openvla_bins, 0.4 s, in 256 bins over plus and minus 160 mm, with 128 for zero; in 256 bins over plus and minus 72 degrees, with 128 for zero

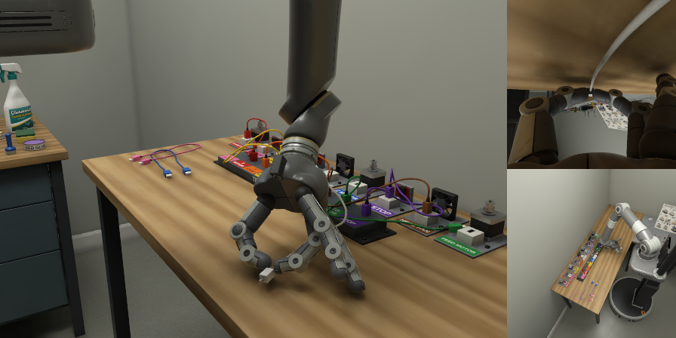R 27 143 699, -24 88 -41, 88 1 -48, 5, tips 0 -17 158, 30 114 165, 0 12 160, -30 109 168. Base. Camera 378, -1 -95 -31

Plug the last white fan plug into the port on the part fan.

128 107 121 128 128 128 0 128 123 131 128 120 133 128 136 133 128 120 133 128 128 128
